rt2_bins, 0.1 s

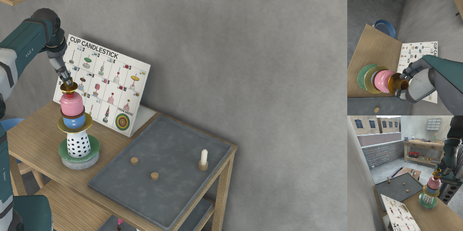R 195 470 351, 33 -23 -91, -29 90 -33, 27, tips 15 26 124, 23 68 125, 7 68 125. Base. Camera 422 -650 1121, 8 76 -64, 100 -9 3

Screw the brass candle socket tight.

0 128 128 128 128 141 86 224 128 131 128 128 127 128 128 127 128 128 128 128
